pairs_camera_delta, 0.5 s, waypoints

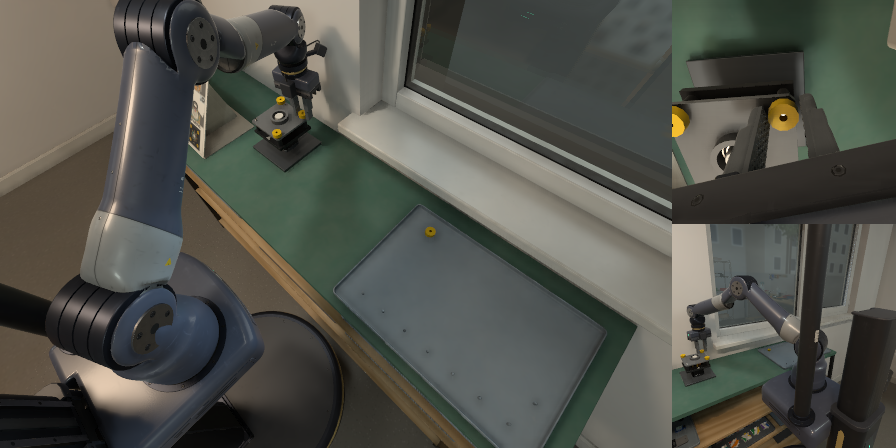R -90 -303 853, 8 52 85, 85 42 -33, 30. Base. Camera 691, -7 -51 -86

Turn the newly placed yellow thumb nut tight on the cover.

position x=-2 y=+0 z=+1 rotation rx=-4.9 ry=-34.2 rz=-56.9 | base forward=+0 left=+0 turn_left=+0.0
